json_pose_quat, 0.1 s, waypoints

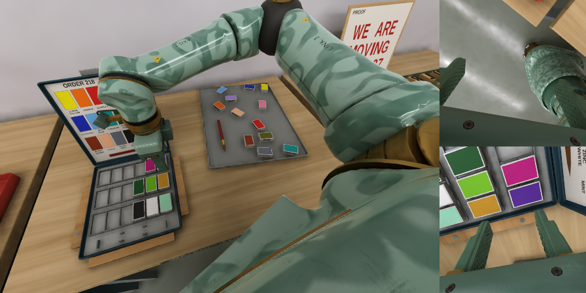R 445 -83 70, 0 0 -100, 90 -43 0, 53. L 324 403 193, 0 0 -100, 0 -100 0, 110. Base. Head -39 53. Camera 162 -47 435, 47 -38 -80, -63 -78 0
{"right": {"position": [0.445, -0.083, 0.070], "rotation": [0.001, 0.846, 0.533, 0.000], "gripper": 0.053}, "left": {"position": [0.324, 0.403, 0.193], "rotation": [0.001, -1.000, 0.000, -0.001], "gripper": 0.110}, "base": [0.000, 0.000, 0.000], "head": [-0.681, 0.920]}

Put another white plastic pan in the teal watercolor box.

{"right": {"position": [0.447, -0.112, 0.069], "rotation": [0.001, 0.832, 0.555, -0.006]}, "left": {"position": [0.323, 0.403, 0.192], "rotation": [0.000, -1.000, 0.000, 0.000]}, "head": [-0.678, 0.920]}
